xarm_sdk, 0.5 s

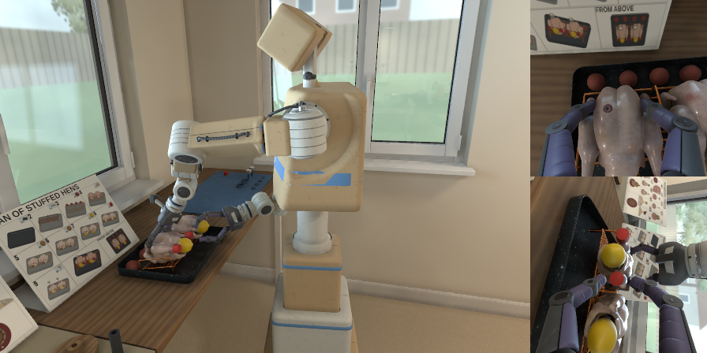R 380 1 104, 86 42 -28, 28 6 96, 36, tips 0 -27 146, 0 26 146. L 523 36 93, 55 -8 -83, -15 -99 0, 62, tips 0 39 145, 0 -39 146. Base. Camera 7 1043 659, 13 -94 -32, -99 -13 -3
right.set_servo_cartesian([380.5, 1.0, 104.4, 106.3, -4.1, 115.0])
right.set_gripper_position(243)
right.move_thumb(0.0, -26.5, 145.6)
right.move_index(0.0, 26.2, 146.3)
left.set_servo_cartesian([523.1, 36.3, 92.7, -180.0, -33.8, -8.6])
left.set_gripper_position(417)
left.move_thumb(0.0, 39.3, 145.4)
left.move_index(0.0, -39.2, 146.2)
base.move(0.0, 0.0, 0.0)

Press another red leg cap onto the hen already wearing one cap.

right.set_servo_cartesian([386.3, -83.4, 145.9, 119.0, -18.9, 101.2])
right.set_gripper_position(257)
right.move_thumb(0.0, -27.5, 145.6)
right.move_index(0.0, 26.8, 146.3)
left.set_servo_cartesian([536.7, 36.0, 140.5, -180.2, -33.4, -8.5])
left.set_gripper_position(507)
left.move_thumb(0.0, 46.1, 145.3)
left.move_index(0.0, -46.3, 146.3)
